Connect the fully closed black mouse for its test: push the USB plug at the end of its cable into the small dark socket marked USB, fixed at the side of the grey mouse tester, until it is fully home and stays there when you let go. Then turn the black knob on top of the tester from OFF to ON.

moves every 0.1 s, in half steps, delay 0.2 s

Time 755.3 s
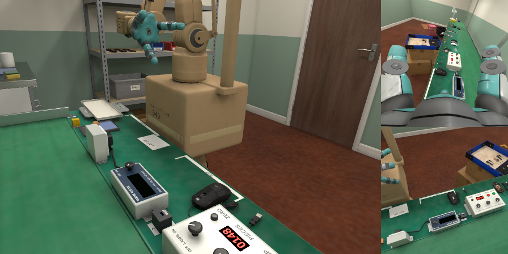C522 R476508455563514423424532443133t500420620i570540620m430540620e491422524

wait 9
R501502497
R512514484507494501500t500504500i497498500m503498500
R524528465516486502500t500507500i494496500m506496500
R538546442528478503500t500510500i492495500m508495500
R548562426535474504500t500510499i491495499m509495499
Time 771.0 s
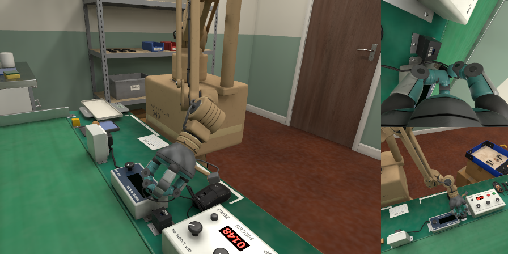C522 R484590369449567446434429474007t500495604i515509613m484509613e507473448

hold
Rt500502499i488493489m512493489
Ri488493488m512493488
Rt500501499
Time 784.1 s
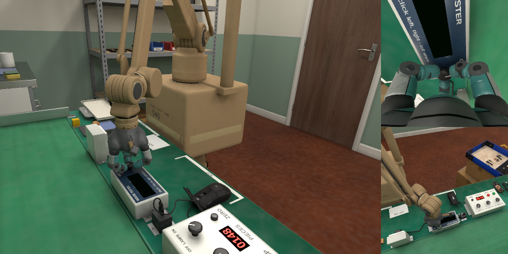C522 R460594406500600501403500523021t500480609i518511609m481511610e477461458

R502500499500580500500
R502500499500556500500
R502500499500526500500
hold
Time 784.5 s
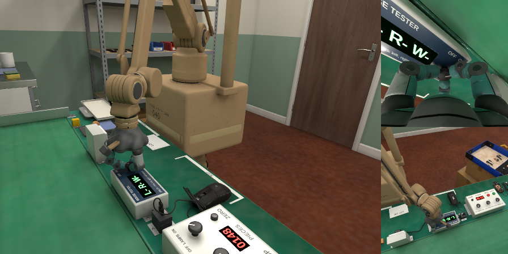C522 R460594406500600500438500579021t500480609i518511609m482511610e477461458

hold
R500500500500500500500
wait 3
R500500500
hold
hold
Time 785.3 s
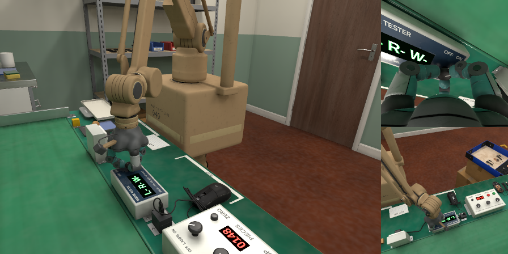C522 R460594406500600500448500585021t500479609i518511609m482510610e477461458

hold
Ri492495493m510494490
Rt500503498i496498497m505497496
Rt500499500i499500500m501500500
Ri501500500m499500500
R500500500
Rt500499500i501501500m499501500
Rt500498500i502501500m498501500
Rt500494500i505503500m494503500
Rt500492499i507504500m492505499
Rt500494500i505503501m494503500
Rm497502500
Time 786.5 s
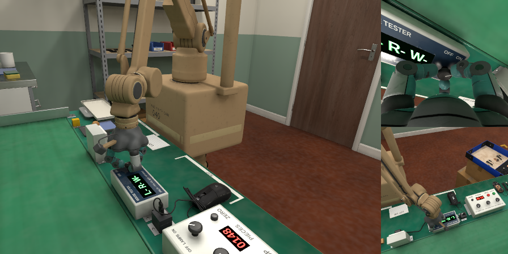C522 R460594406500600500448500585030t500475609i522512609m478513610e477461458

hold
hold
R500492500
R500482500
R503468501500498500500
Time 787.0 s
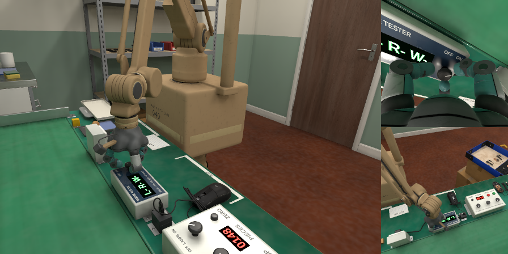C522 R460594406500600500448500585039t500470609i525515609m474515610e477461458

R503456501i501501500
R507444506496500506500t500496500i504502500m497502500
R516436512491500515500t500492503i507504503m494504503
R525438517485500522500t500490506i509505506m491505506
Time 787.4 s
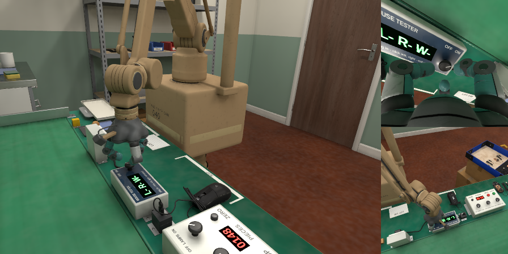C522 R460586406500600500447500585039t500470609i526515609m474515610e478456461

R531448521481500526500t500489508i510506508m490506508
R532460523482500528500i508505507m492505507
R531466521483500527500t500495504m495503504
R527474517485500522500
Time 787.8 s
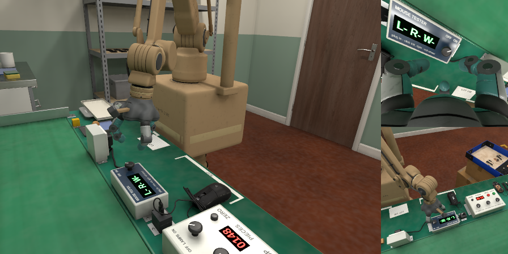C522 R466574410484598489447501585062t500458616i535520616m464521616e486444471

R518480512488500516500
R510488507493500510500
R503496503498500505500
hold
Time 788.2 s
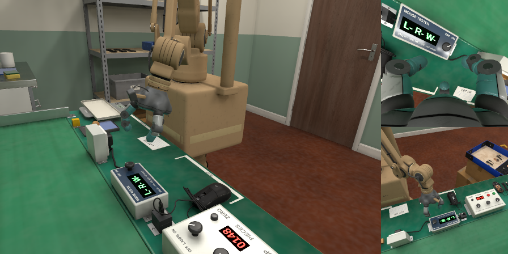C522 R470569413470593480447502585069t500455619i539523619m461522619e493439476

hold
R501498502
hold
hold
hold
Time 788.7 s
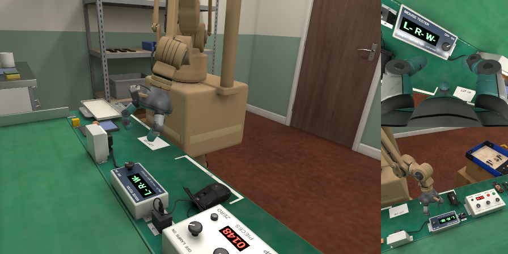C522 R471569413469593479447501585069t500455619i539523619m461522619e494439476

hold
hold
hold
hold
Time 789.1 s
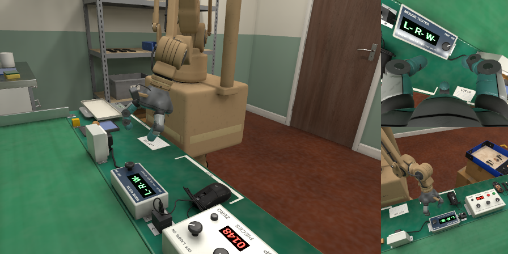C522 R471569413469593479447501585069t500455619i539523619m461522619e494439476

hold
hold
hold
hold
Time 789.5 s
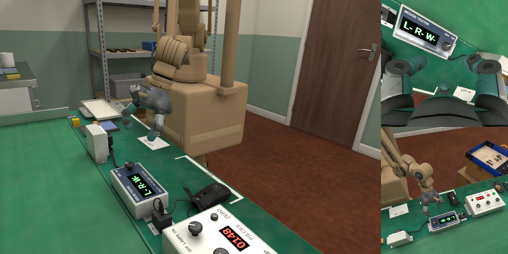C522 R471569413469593479447501585069t500455619i539523619m461522619e494439476

done
